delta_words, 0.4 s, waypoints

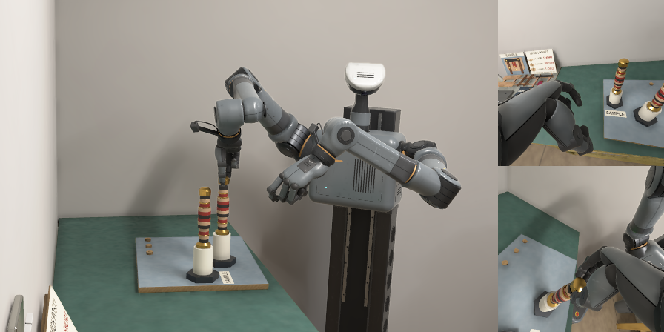R -57 378 1841, -1 100 0, 7 0 100, 28, tips 16 23 123, 25 67 125, 6 67 125, -13 40 67. L 111 390 1640, -18 90 39, 77 -11 63, 25, tips 18 -18 108, 26 -74 109, 6 -44 75, -13 -40 66. Camera 648, 1 18 98, 100 -4 0

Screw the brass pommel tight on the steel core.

R down 1 cw 29 close 18t501514497i499493498m500496498r500500497 L right 0t500500500i500500500m500500500r500500500
